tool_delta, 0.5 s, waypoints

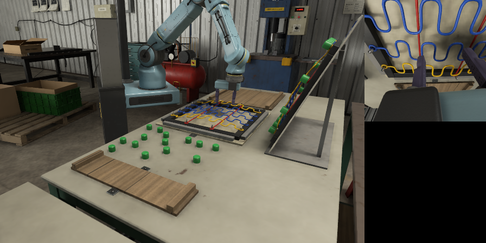R 217 307 1052, -2 100 1, -94 -3 33, 60. Base. Camera 375, 0 36 93, 100 0 0

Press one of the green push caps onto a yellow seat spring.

R500500500 B442454578
